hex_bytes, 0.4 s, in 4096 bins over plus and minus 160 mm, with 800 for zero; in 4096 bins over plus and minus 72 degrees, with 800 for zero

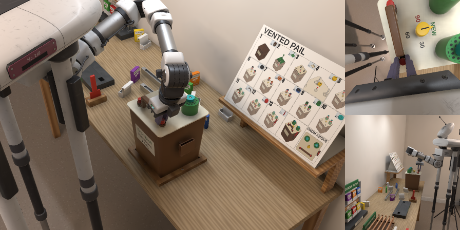R -24 847 964, -19 95 26, 81 0 59, 17. Base. Camera 1117, 1 65 76, 100 -1 0

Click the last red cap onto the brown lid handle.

7FA7F97F7800800800BF9800800800
